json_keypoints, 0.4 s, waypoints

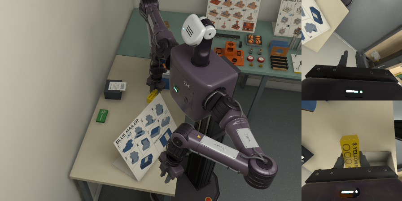R 57 -361 952, 9 5 -99, -47 88 0, 41. L 369 251 1186, 24 0 -97, 0 100 -1, 24. Base. Camera 720 734 2382, -33 -56 -76, -87 50 0
{"right": {"points": [46.3, -366.5, 1071.4, 71.7, -387.6, 952.0, 42.9, -333.5, 952.1]}, "left": {"points": [340.1, 251.9, 1302.8, 369.2, 273.5, 1186.2, 369.3, 229.1, 1186.5]}, "base": [0.0, 0.0, 0.000]}

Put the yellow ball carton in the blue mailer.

{"right": {"points": [-51.1, -335.7, 1071.3, -35.0, -363.6, 952.0, -41.2, -305.2, 951.9]}, "left": {"points": [340.5, 251.6, 1302.9, 369.7, 273.3, 1186.4, 369.8, 228.9, 1186.7]}, "base": [0.1, -0.1, 0.000]}
